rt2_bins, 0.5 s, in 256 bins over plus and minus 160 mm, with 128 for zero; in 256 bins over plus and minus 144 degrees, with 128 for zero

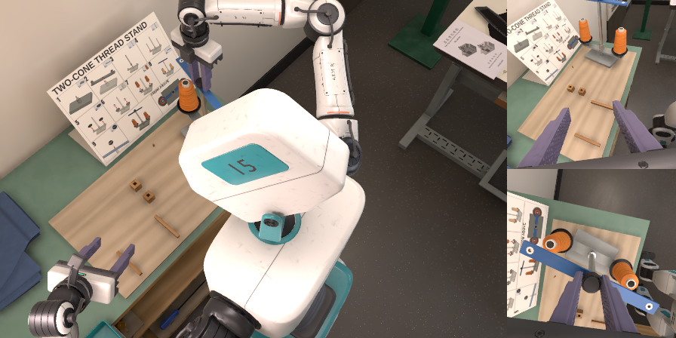R 483 -305 320, 1 0 -100, -100 8 -1, 30. L 376 183 305, 28 -70 -66, -93 -36 -1, 70. Base. Camera -78 318 1334, 25 -41 -88, -84 -54 1

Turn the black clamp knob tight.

0 128 128 128 128 128 127 174 128 128 128 128 128 128 116 128 128 128
